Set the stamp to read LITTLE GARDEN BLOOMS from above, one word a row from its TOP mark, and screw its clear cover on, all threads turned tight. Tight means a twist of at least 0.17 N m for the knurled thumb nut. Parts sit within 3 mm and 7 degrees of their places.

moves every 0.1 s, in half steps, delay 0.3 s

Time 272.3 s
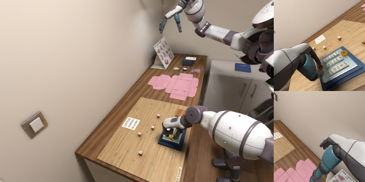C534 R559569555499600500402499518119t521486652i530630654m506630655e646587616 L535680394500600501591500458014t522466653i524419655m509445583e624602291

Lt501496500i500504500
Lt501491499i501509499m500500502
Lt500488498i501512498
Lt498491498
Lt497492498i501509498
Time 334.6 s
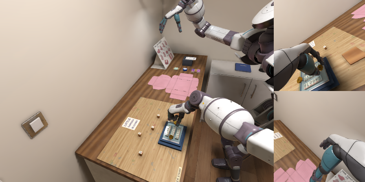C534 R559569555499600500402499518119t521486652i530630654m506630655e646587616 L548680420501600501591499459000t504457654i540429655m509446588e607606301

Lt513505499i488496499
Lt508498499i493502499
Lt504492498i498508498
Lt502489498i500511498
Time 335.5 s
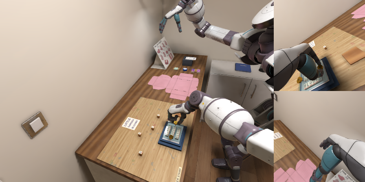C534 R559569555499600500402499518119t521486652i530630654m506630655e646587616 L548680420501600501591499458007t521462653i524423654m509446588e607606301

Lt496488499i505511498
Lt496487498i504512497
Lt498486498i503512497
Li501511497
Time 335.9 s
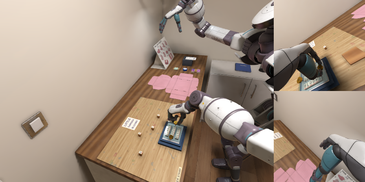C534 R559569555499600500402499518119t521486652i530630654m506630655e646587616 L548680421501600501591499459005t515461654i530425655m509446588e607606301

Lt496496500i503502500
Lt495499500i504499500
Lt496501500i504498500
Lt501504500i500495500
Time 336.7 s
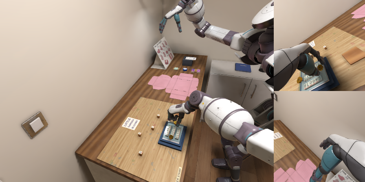C534 R559569555499600500402499518119t521486652i530630654m506630655e646587616 L547680420501600501591499458002t505458654i539426655m509446588e607606301

Lt505494499i496507499
Lt503489498i500511498
Lt500490498i501511498
Lt499490498i502510498
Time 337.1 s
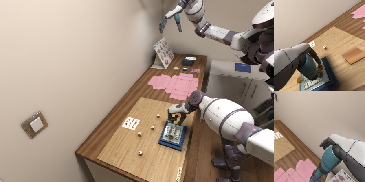C534 R559569555499600500402499518119t521486652i530630654m506630655e646587616 L548680420501600501591499458012t521465653i524420654m509446588e607606301

Lt498490498i503509498
Lt497490498i505510498
Lt496489498i506510497
Lt495488498i505511497
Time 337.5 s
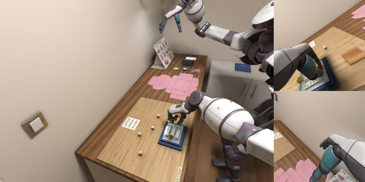C534 R559569555499600500402499518119t521486652i530630654m506630655e646587616 L548680421501600501591499458008t520463653i524423655m509446588e607606301

L500502500t495486498i504512497
Lt497486498i503512497
Lt499486499i502512498
Lt497496500i503503500
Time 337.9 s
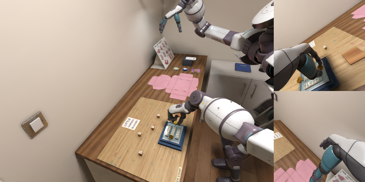C534 R559569555499600500402499518119t521486652i530630654m506630655e646587616 L548680421501600501591499458005t514461653i532425655m509446588e607606301

Lt496499500i504500500
Lt496501500i505498500
Lt499503500i502497500
Lt505507500i496493500
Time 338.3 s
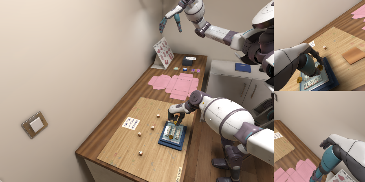C534 R559569555499600500402499518119t521486652i530630654m506630655e646587616 L548680421501600501591499458000t507456654i538430655m509446588e607606301

Lt512509500i488491500
Lt515508500i485492500
Lt512504499i488497499
Lt507497499i494504499
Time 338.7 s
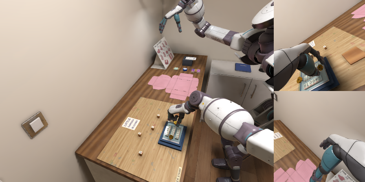C534 R559569555499600500402499518119t521486652i530630654m506630655e646587616 L548680420501600501591499458005t507460654i538425655m509446588e607606301

Lt503491498i498510498
Lt502489498i501511498
Lt499491498i501510498
Lt498491498i503509498
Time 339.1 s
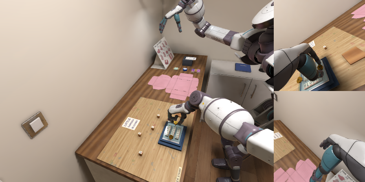C534 R559569555499600500402499518119t521486652i530630654m506630655e646587616 L548680420501600501591499458010t521464653i524421654m509446588e607606301

Lt497491498i504510498
Lt496490499i505510498
Lt495489499i505511498
Lt496488499i505511498
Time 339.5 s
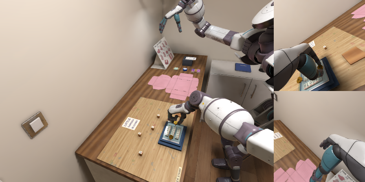C534 R559569555499600500402499518119t521486652i530630654m506630655e646587616 L548680420501600501591499459007t520462653i525423654m509446588e607606301

Lt497487498i504512497
Lt499487498i503512497
hold
Lt496498500i503501500
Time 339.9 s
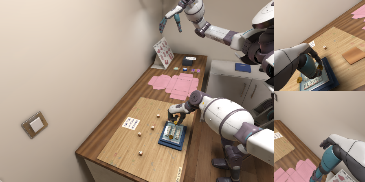C534 R559569555499600500402499518119t521486652i530630654m506630655e646587616 L548680421501600501591499459003t512459654i533426655m509446588e607606301

Lt495500500i505498500
Lt496502500i504497500
Lt502505500i499494500
Lt509509500i491492500
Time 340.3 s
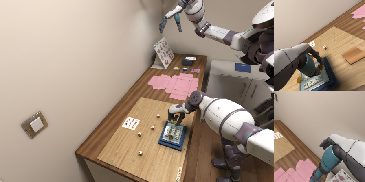C534 R559569555499600500402499518119t521486652i530630654m506630655e646587616 L548680420501600501591499459000t506456653i538430655m509446588e607606301

Lt515509500i485492500
Lt514506500i486495500
Lt509500499i492501499
Lt504493499i497507499
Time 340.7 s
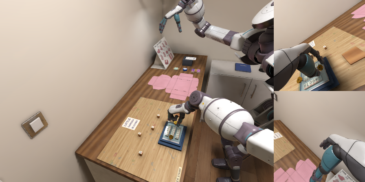C534 R559569555499600500402499518119t521486652i530630654m506630655e646587616 L548680420501600501591499458008t510462653i535422655m509446588e607606301

Lt502489498i500511498
Lt499490498i501510498
Li502509498
Lt498491499i504509498
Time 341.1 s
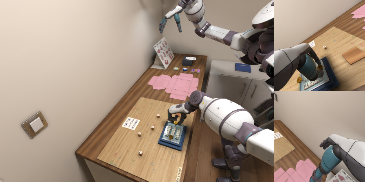C534 R559569555499600500402499518119t521486652i530630654m506630655e646587616 L548680420501600501591499458009t521463653i524422654m509446588e607606301

Lt497490499i505510498
Lt495489498i505510497
Lt495488498i505511497
Lt496487498i504512497
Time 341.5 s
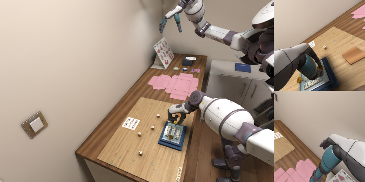C534 R559569555499600500402499518119t521486652i530630654m506630655e646587616 L548680420501600501591499458007t519462653i526423655m509446588e607606301

Lt497487499i503512498
Lt499487499i501512498
Lt496496500i503503500
Lt496499499i505500499
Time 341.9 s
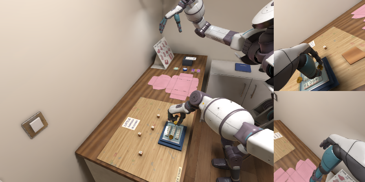C534 R559569555499600500402499518119t521486652i530630654m506630655e646587616 L548680420501600501591499459003t511459654i534427655m509446588e607606301

Lt496501499i505498499
Lt500503500i501496500
Lt506507500i494492500
Lt513509500i487491500
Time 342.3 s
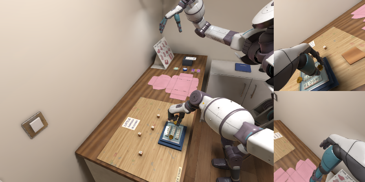C534 R559569555499600500402499518119t521486652i530630654m506630655e646587616 L548680420501600501591499459000t505457654i539429655m509446588e607606301

Lt515508500i485493500
Lt511503500i489498500
Lt506496499i495505499
Lt503490498i499511498
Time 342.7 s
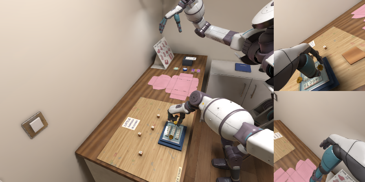C534 R559569555499600500402499518119t521486652i530630654m506630655e646587616 L548680420501600501591499458010t513463653i532421654m509446588e607606301

Lt502489498i501511498
Lt499490498i502510498
Lt498490498i503510498
Lt497490498i504510498
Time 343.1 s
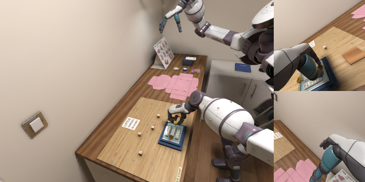C534 R559569555499600500402499518119t521486652i530630654m506630655e646587616 L548680420501600501591499458009t521463653i523422654m509446588e607606301

Lt496489498i505511497
Lt495488498i505512497
Lt496487498i505512497
Lt497486499i504513498
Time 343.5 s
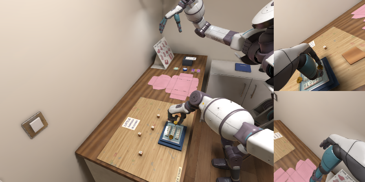C534 R559569555499600500402499518119t521486652i530630654m506630655e646587616 L548680421501600501591499459008t517462653i528423655m509446588e607606301

Lt499487499i503512498
Lt501488499
Lt496499500i503500500
Lt495502500i504498500
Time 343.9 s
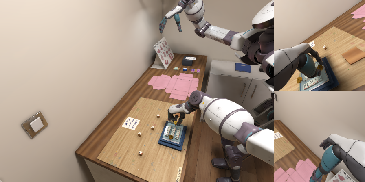C534 R559569555499600500402499518119t521486652i530630654m506630655e646587616 L548680421501600501591499459000t508457654i536429655m509446588e607606301

Lt497503500i503496500
Lt503507500i497493500
Lt511509500i490491500
Lt516509500i486492500
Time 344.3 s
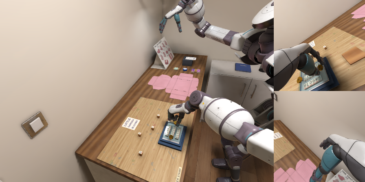C534 R559569555499600500402499518119t521486652i530630654m506630655e646587616 L548680420501600501591499459000t504457654i540428655m509446588e607606301

Lt514505499i488496499
Lt508498499i493503499
Lt504492498i498509498
Lt501489498i500511498
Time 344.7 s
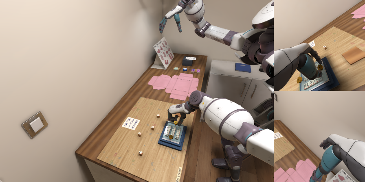C534 R559569555499600500402499518119t521486652i530630654m506630655e646587616 L548680420501600501591499458013t519466654i527419655m509446588e607606301

Lt499491498i501510498
Lt498491499i502509498
Lt497491499i504509498
Lt496490499i505510498
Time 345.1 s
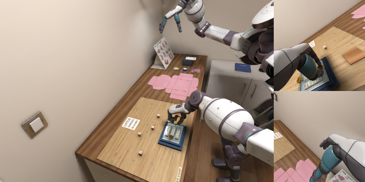C534 R559569555499600500402499518119t521486652i530630654m506630655e646587616 L548680420501600501591499458007t521462653i524423654m509446588e607606301

Lt495489498i505511497
Lt496488498i505511497
Lt496487498i504512497
Lt498487499i503512498
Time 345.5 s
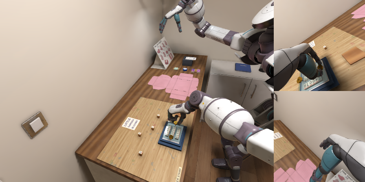C534 R559569555499600500402499518119t521486652i530630654m506630655e646587616 L548680420501600501591499459006t516461654i529424655m509446588e607606301

Lt499487499i501512498
Lt496497500i503502500
Lt495500499i504499499
Lt496501499i504498499
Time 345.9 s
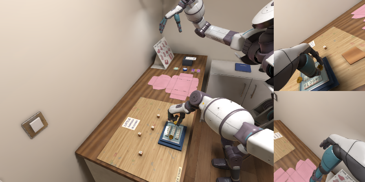C534 R559569555499600500402499518119t521486652i530630654m506630655e646587616 L548680420501600501591499459000t508457654i536429655m509446588e607606301

Lt501505500i500495500
Lt508508500i493492500
Lt515509500i487491500
Lt515507500i486494500
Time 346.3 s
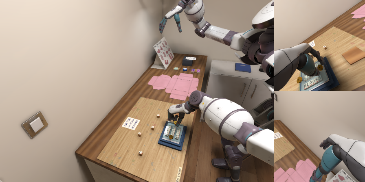C534 R559569555499600500402499518119t521486652i530630654m506630655e646587616 L548680420501600501591499458000t504457653i540428654m509446588e607606301

Lt510502500i491500500
Lt505495499i496506499
Lt502489498i499511498
Lt500489498i501511498
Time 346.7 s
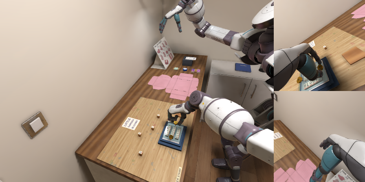C534 R559569555499600500402499518119t521486652i530630654m506630655e646587616 L548680420501600501591499458013t520466653i525419655m509446588e607606301

Lt499491498
Lt498491498i503509498
Lt497490498i505510497
Lt496489498i506510497
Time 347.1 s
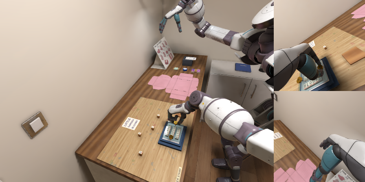C534 R559569555499600500402499518119t521486652i530630654m506630655e646587616 L548680421501600501591499458008t521462653i524423655m509446588e607606301

Lt495488498i506511497
Lt495487499i504512498
Lt497486499i503512498
Lt499486499i502512498
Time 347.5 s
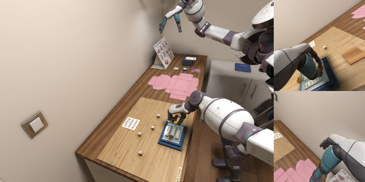C534 R559569555499600500402499518119t521486652i530630654m506630655e646587616 L548680420501600501591499459006t515461653i531425655m509446588e607606301

Lt496495499i503504499
Lt496499499i504500499
Lt495501499i504498499
Lt498503500i501496500
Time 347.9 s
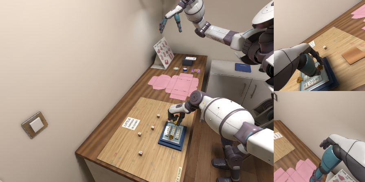C534 R559569555499600500402499518119t521486652i530630654m506630655e646587616 L548680421501600501591499458000t507456654i537430655m509446588e607606301

Lt504507500i495493500
Lt512509500i488491500
Lt516508500i486493500
Lt513504500i489497500
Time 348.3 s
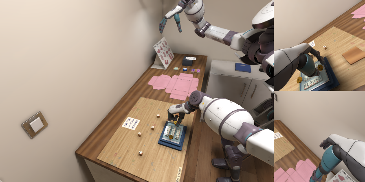C534 R559569555499600500402499518119t521486652i530630654m506630655e646587616 L548680420501600501591499458003t505459653i539426654m509446588e607606301

Lt507497499i494504499
Lt503491499i498510499
Lt502488498i501511498
Lt499490498i502510498
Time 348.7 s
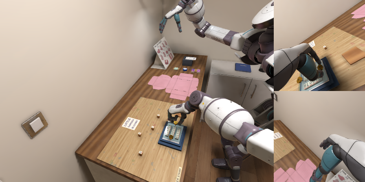C534 R559569555499600500402499518119t521486652i530630654m506630655e646587616 L548680420501600501591499458012t521465653i524420654m509446588e607606301

Lt498491498i503510498
Lt497490498i504510498
Lt496489498i505510497
Lt496488498i505511497
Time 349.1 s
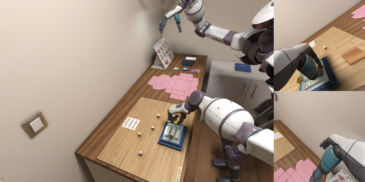C534 R559569555499600500402499518119t521486652i530630654m506630655e646587616 L548680420501600501591499459008t520462653i525423655m509446588e607606301

Lt496488498i505511497
Lt498487499i504512498
Lt499487499i503512498
Lt500488499
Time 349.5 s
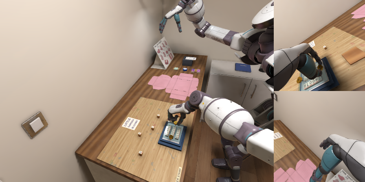C534 R559569555499600500402499518119t521486652i530630654m506630655e646587616 L548680421501600501591499459003t513459653i532426655m509446588e607606301

Lt496498500i503501500
Lt495501500i504498500
Lt496503500i503497500
Lt502506500i498494500
